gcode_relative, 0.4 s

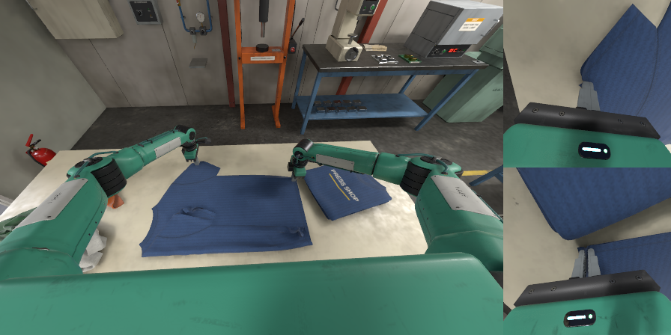R 610 -244 815, 0 0 -100, -100 1 0, 5. L 738 267 815, 0 -1 -100, -100 0 0, 0. Base. Head -3 52. Camera 131 -4 1525, 62 -3 -79, -5 -100 0

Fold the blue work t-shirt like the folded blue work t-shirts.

T1 G91 G1 X0.0 Y0.0 Z0.0 A0.0 B0.0 C0.0 S5.1
T2 G91 G1 X0.0 Y-0.5 Z9.9 A0.1 B0.1 C0.0 S45.9
